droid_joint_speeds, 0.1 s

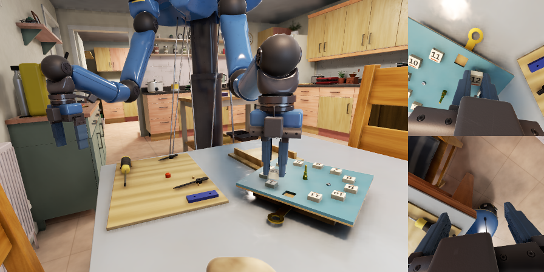R joints -8 28 83 0 -111 7, 590 -148 103, 0 0 -100, 0 -100 0, 94. L joints 26 31 75 0 -105 -26, 561 454 86, 1 0 -100, 0 -100 0, 20. Torso joints 655. Base. Camera 1005 506 267, -88 -42 -24, -42 91 -5

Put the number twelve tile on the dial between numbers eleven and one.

[0.00, 0.00, 0.00, 0.00, 0.00, 0.00, 0.00, 0.10, 0.18, -0.34, 0.01, 0.17, -0.78, 1.00, 0.000, 0.000, 0.000, 0.00]
